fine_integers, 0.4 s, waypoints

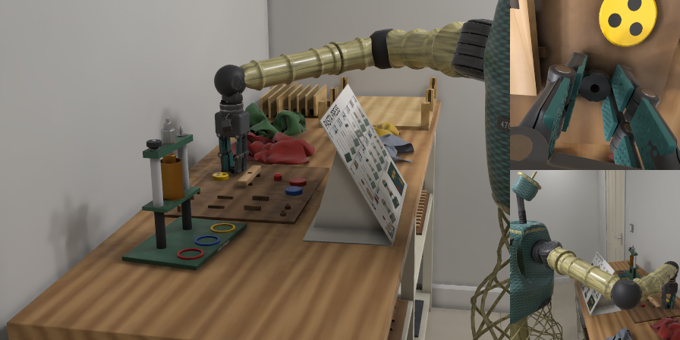R 469 -775 31, 0 0 -100, 60 -80 0, 28. Base. Camera 1359 1244 643, -41 -87 -27, -90 44 -4
46887,-77507,3056,29773,9940,23,2764,0,0,0

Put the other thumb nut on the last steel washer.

47662,-76620,7286,29561,10553,62,1765,14,2,2
